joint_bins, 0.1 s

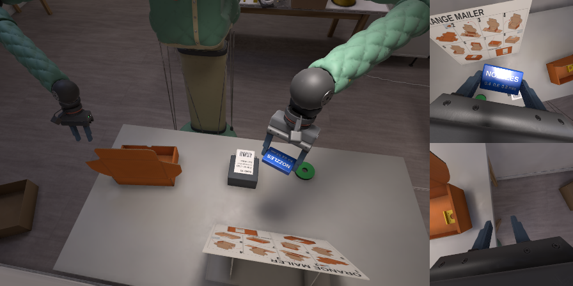R joints 73 75 -105 128 -134 57 -119, 580 -374 144, 34 3 -94, 11 -99 0, 40. L joints 106 71 -110 117 86 -67 22, 723 389 394, 28 -13 -95, -43 -90 0, 79. Torso joints 872. Base. Camera 1080 282 959, -56 -11 -82, -16 99 -3

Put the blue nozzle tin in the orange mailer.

128 128 128 128 128 128 128 93 126 122 130 133 122 126 144 176 128 128 128 128
